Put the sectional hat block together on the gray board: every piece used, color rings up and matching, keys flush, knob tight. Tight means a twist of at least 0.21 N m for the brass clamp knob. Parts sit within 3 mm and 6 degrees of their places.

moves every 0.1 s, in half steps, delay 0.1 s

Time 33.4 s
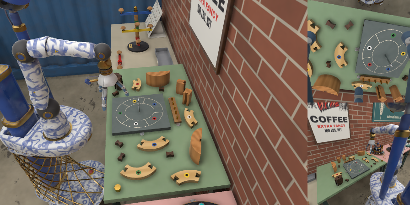C542 R444686470499600500525501597142t500418647i571541647m429541647e362620470

hold
R500498500t500506500i495497500m505497500
R500496500t500512500i490494500m510494500
R500494500i490494500m510494500
Rt500509499i491495499m509495499
Rt500506500i491495500m509495500
Rt500506500i490495500m510495500
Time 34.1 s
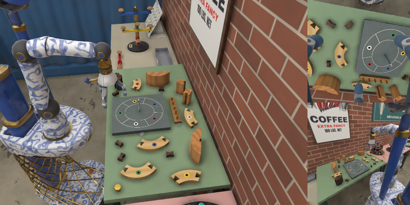C542 R444685470499600500525501597120t500432647i558534647m442534647e362620470

Rt500506500i490494500m510494500
R500498500t500507500i490494500m510494500
R500486500t500507500i490494500m510494500e500486500
R500470500t500508500i490494500m510494500e500468500
R500456500t500508500i490494500m510494500e500456500
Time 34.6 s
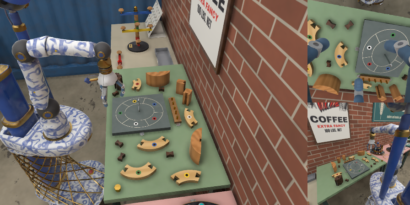C542 R444683470499600500525501597094t500440647i546526647m454526647e362619470

R500446500t500509500i490494500m510494500e500456500
R500448500t500509500i489494500m511494500e500458500
R500454500t500509500i489494500m511494500e500458500
R500460500t500512500i489494500m511494500e500458500
R500462500t500512500i489494500m511494500e500458500
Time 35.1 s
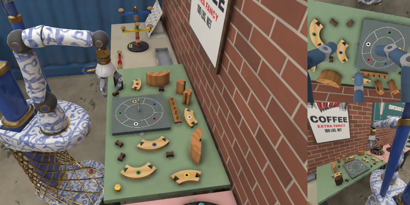C542 R444671470499600500525501597063t500453647i531518647m469518647e362608470

R500470500t500512500i490494500m510494500e500458500
R500484500t500512500i495497500m505497500e500472500
Rt500512500i496497500m504497500
Rt500509500i499499500m501499500
Rt500506497i489494495m511494495
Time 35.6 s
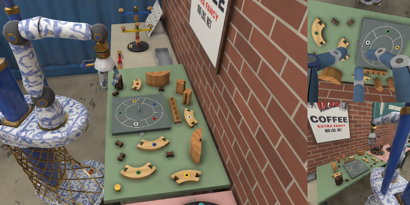C542 R444665470499600500525501597031t500474647i519511647m481511647e362600470

Rt500502500i499500500m501500500
Rt500504499i496498498m504498498
Rt500511496i489494494m511494494 B504498505
Rt500500501i503501501m497501501 B512494515
Rt500499501i505503502m495503502 B521490526
